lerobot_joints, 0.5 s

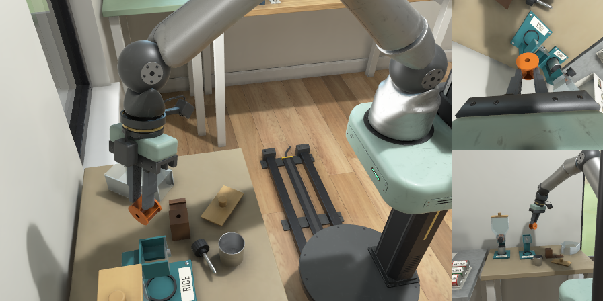R joints -6 38 17 77 3 51 -26, 656 233 226, 17 28 -94, -68 73 10, 22. Torso joints 524. Camera 589 720 752, -12 -73 -67, -98 17 -1
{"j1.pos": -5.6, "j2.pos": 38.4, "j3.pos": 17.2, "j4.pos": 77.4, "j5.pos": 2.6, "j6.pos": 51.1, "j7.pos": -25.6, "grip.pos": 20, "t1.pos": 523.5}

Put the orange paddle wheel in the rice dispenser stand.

{"j1.pos": -30.7, "j2.pos": 36.4, "j3.pos": -5.3, "j4.pos": 81.7, "j5.pos": -9.7, "j6.pos": 42.0, "j7.pos": 23.2, "grip.pos": 14, "t1.pos": 523.5}
